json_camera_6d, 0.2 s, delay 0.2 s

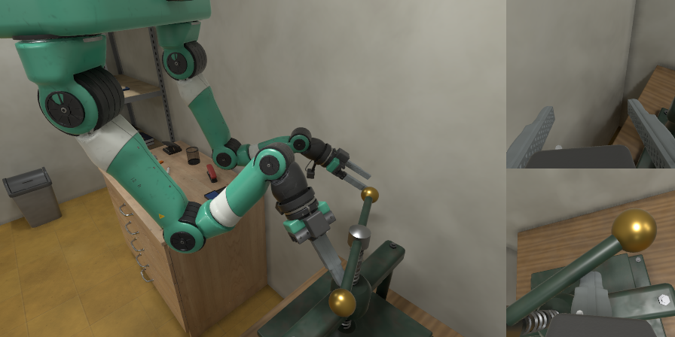R 159 198 533, 49 87 2, -84 49 -22, 0. L 346 44 884, 85 53 7, -23 48 -85, 80. Base. Camera 1671, -5 -88 -48
{"right": {"position": [0.159, 0.198, 0.533], "rotation": [0.207, -0.090, -0.974, -0.845, 0.485, -0.225], "gripper": 0.000}, "left": {"position": [0.346, 0.044, 0.884], "rotation": [0.481, -0.702, -0.526, -0.226, 0.480, -0.847], "gripper": 0.080}, "base": [0.000, 0.000, 0.000]}

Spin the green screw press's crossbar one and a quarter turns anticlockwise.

{"right": {"position": [0.269, 0.199, 0.511], "rotation": [0.253, -0.068, -0.965, -0.871, 0.418, -0.258], "gripper": 0.000}, "left": {"position": [0.346, 0.044, 0.883], "rotation": [0.481, -0.702, -0.525, -0.226, 0.479, -0.848], "gripper": 0.080}, "base": [0.000, 0.000, 0.000]}
